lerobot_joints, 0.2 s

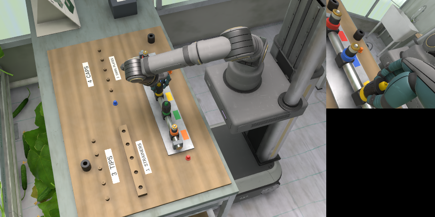R joints 130 -41 121 96 14 95 143, 392 -10 91, 1 -2 -100, -93 -37 0, 23, tips 12 20 105, 20 56 105, 6 55 105. Torso joints 511. Base. Camera 626 767 1135, -17 -54 -82, -95 30 0
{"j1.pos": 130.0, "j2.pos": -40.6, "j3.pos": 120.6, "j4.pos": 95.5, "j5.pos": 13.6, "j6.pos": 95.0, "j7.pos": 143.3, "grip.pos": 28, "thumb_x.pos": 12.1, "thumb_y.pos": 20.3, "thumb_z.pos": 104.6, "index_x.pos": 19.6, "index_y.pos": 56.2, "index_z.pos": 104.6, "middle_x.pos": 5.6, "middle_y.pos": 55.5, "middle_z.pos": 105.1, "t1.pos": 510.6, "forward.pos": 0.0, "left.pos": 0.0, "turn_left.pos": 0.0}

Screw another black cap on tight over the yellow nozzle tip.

{"j1.pos": 129.6, "j2.pos": -40.1, "j3.pos": 120.4, "j4.pos": 95.7, "j5.pos": 13.4, "j6.pos": 94.9, "j7.pos": 143.1, "grip.pos": 10, "thumb_x.pos": 14.0, "thumb_y.pos": 31.3, "thumb_z.pos": 101.6, "index_x.pos": 19.6, "index_y.pos": 53.1, "index_z.pos": 103.6, "middle_x.pos": 5.6, "middle_y.pos": 50.4, "middle_z.pos": 103.0, "t1.pos": 510.3, "forward.pos": -0.2, "left.pos": 0.0, "turn_left.pos": 0.0}
